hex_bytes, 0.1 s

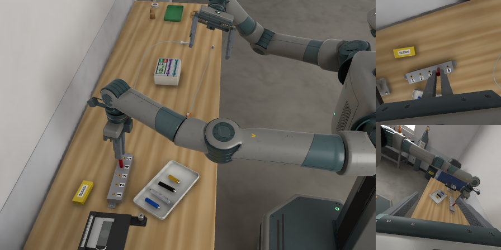R 87 688 1158, -15 39 -91, -94 -33 2, 128. L -220 919 865, -7 100 2, 22 0 98, 13. Camera 1007, 1 67 74, 100 -1 0

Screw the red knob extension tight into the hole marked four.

800800800800800800000800800800800800800CCD
